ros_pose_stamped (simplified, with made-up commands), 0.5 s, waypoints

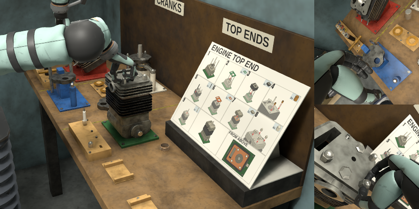R 542 -110 991, -2 -1 -100, 99 -15 -1, 6, tips 15 25 90, 15 51 91, 5 37 54. L 455 230 1047, -1 -42 -91, 0 -91 42, 32, tips 13 -16 105, 20 -61 105, 5 -62 105. Base. Camera 96 -1165 1477, 42 79 -44, 89 -46 2
right_pose: {position: {x: 0.5422, y: -0.1103, z: 0.9912}, orientation: {x: -0.757, y: -0.654, z: 0.008, w: 0.002}}
right_gripper: {position: 0.0059}
right_thumb: {thumb_x: 0.0147, thumb_y: 0.0255, thumb_z: 0.0901}
right_index: {index_x: 0.0153, index_y: 0.0507, index_z: 0.0913}
right_middle: {middle_x: 0.0051, middle_y: 0.0373, middle_z: 0.0540}
left_pose: {position: {x: 0.4551, y: 0.2301, z: 1.0469}, orientation: {x: 0.976, y: -0.002, z: -0.005, w: 0.216}}
left_gripper: {position: 0.0325}
left_thumb: {thumb_x: 0.0128, thumb_y: -0.0164, thumb_z: 0.1049}
left_index: {index_x: 0.0203, index_y: -0.0612, index_z: 0.1054}
left_middle: {middle_x: 0.0051, middle_y: -0.0618, middle_z: 0.1053}
base: {forward: 0.0000, left: 0.0000, turn_left: 0.000}

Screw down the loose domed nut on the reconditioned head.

right_pose: {position: {x: 0.5447, y: -0.1085, z: 0.9915}, orientation: {x: -0.300, y: -0.954, z: 0.006, w: 0.004}}
right_gripper: {position: 0.0109}
right_thumb: {thumb_x: 0.0148, thumb_y: 0.0231, thumb_z: 0.0900}
right_index: {index_x: 0.0144, index_y: 0.0548, index_z: 0.0913}
right_middle: {middle_x: 0.0051, middle_y: 0.0367, middle_z: 0.0566}
left_pose: {position: {x: 0.4552, y: 0.2296, z: 1.0469}, orientation: {x: 0.976, y: -0.002, z: -0.005, w: 0.216}}
left_gripper: {position: 0.0326}
left_thumb: {thumb_x: 0.0124, thumb_y: -0.0161, thumb_z: 0.1049}
left_index: {index_x: 0.0205, index_y: -0.0614, index_z: 0.1058}
left_middle: {middle_x: 0.0050, middle_y: -0.0621, middle_z: 0.1052}
